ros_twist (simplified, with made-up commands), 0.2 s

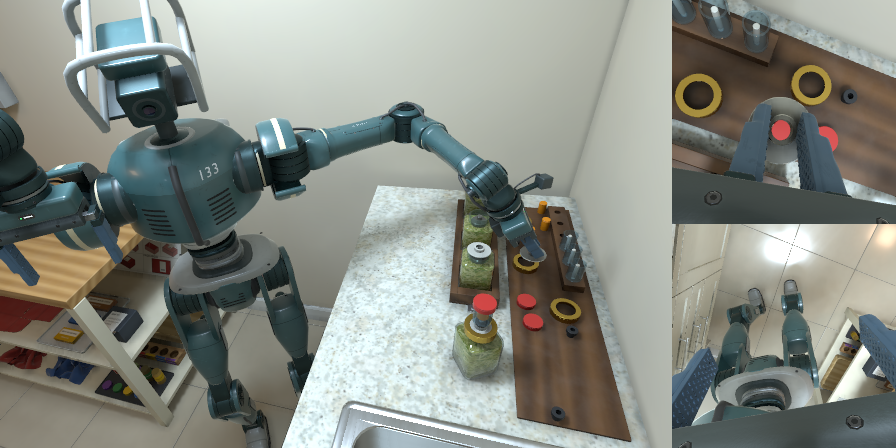R 321 -147 396, 0 0 -100, 0 -100 0, 110. L 358 675 163, 24 52 -82, 91 -41 0, 21. Base. Camera 855 146 761, -77 16 -61, 29 95 -11

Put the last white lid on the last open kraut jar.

right_twist: {linear: {x: 0.000, y: 0.000, z: 0.000}, angular: {x: 0.00, y: 0.00, z: 0.00}}
right_gripper: {position: 0.110}
left_twist: {linear: {x: -0.233, y: -0.009, z: 0.031}, angular: {x: -0.03, y: 0.00, z: 0.50}}
left_gripper: {position: 0.011}
cmd_vel: {linear: {x: 0.000, y: 0.000}, angular: {z: 0.00}}
